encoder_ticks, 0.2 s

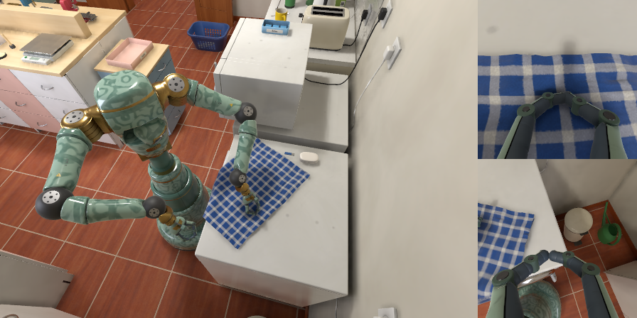R joints 94 31 -108 101 -128 46 -31, 485 -16 988, 56 32 -77, 50 -87 0, 0, tips 0 -13 93, 0 -3 92. L joints 64 53 -97 93 -161 46 -5, 481 243 858, 67 9 -74, 13 -99 0, 0, tips 0 9 92, 0 5 90. Torso joints 435. Camera 770 20 1784, -49 26 -83, 51 86 -3
3121,2403,815,3198,592,2567,1697,0,0,-13,93,0,-3,92,2781,2650,950,3110,222,2575,1986,0,0,9,92,0,5,90,435

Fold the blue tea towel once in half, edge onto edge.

3121,2403,815,3198,592,2567,1697,4,0,-12,92,0,-4,90,2780,2647,950,3102,223,2569,1984,0,0,-16,72,0,33,54,435
